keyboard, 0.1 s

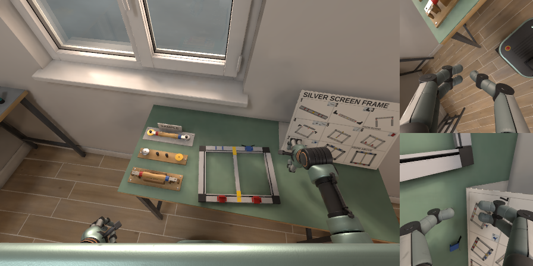R 394 743 386, 12 86 50, 15 -51 84, 39, tips 0 -29 129, 12 27 130, -12 28 130. L -297 699 83, -12 91 40, 61 38 -70, 12, tips 0 15 146, 12 -14 146, -12 -14 146. Base. Head 0 56. Camera 801, 0 83 56, 100 0 0

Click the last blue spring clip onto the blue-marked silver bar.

R> d23 f2 s8 k1 e1 j1 x1
